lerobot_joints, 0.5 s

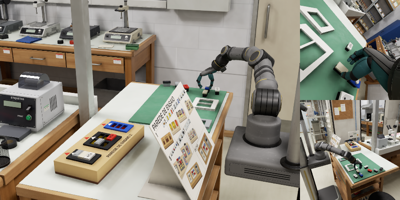R joints 85 65 45 50 -8 57 -66, 388 -487 63, 0 -1 -100, 100 1 0, 36, tips 12 15 104, 18 64 105, 3 64 105. Torso joints 586. Base. Camera 17 1475 793, 30 -87 -38, -95 -33 0
{"j1.pos": 85.0, "j2.pos": 65.4, "j3.pos": 45.5, "j4.pos": 49.9, "j5.pos": -7.8, "j6.pos": 56.9, "j7.pos": -65.5, "grip.pos": 45, "thumb_x.pos": 12.3, "thumb_y.pos": 15.1, "thumb_z.pos": 104.4, "index_x.pos": 17.8, "index_y.pos": 64.1, "index_z.pos": 105.0, "middle_x.pos": 3.4, "middle_y.pos": 63.7, "middle_z.pos": 104.8, "t1.pos": 586.0, "forward.pos": 0.0, "left.pos": 0.0, "turn_left.pos": 0.0}

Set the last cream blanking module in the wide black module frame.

{"j1.pos": 85.0, "j2.pos": 67.9, "j3.pos": 45.2, "j4.pos": 49.8, "j5.pos": -7.7, "j6.pos": 55.4, "j7.pos": -67.3, "grip.pos": 43, "thumb_x.pos": 12.4, "thumb_y.pos": 16.6, "thumb_z.pos": 104.4, "index_x.pos": 17.8, "index_y.pos": 63.1, "index_z.pos": 105.0, "middle_x.pos": 3.4, "middle_y.pos": 62.6, "middle_z.pos": 104.8, "t1.pos": 586.0, "forward.pos": 0.0, "left.pos": -0.3, "turn_left.pos": 0.0}
